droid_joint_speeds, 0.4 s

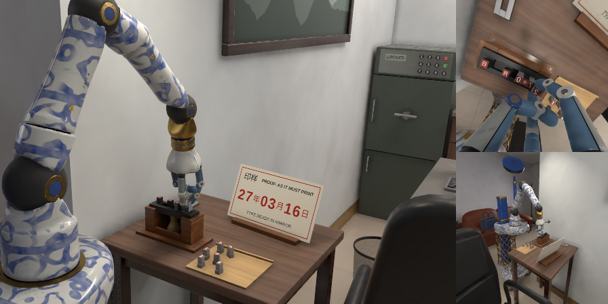R joints 5 22 -7 116 9 35 81, 487 -68 124, 13 2 -99, -16 -99 -4, 24, tips 0 29 102, 14 7 149, -13 8 149. Torso joints 532. Base. Camera -551 -672 608, 87 41 -28, 43 -90 3

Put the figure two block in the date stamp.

[-0.01, 0.06, -0.01, -0.08, -0.02, 0.11, 0.03, 0.94, 0.000, 0.000, 0.000, 0.000, 0.000, 0.000, 0.000, 0.000, 0.000, 0.000, 0.000, 0.000, 0.000]
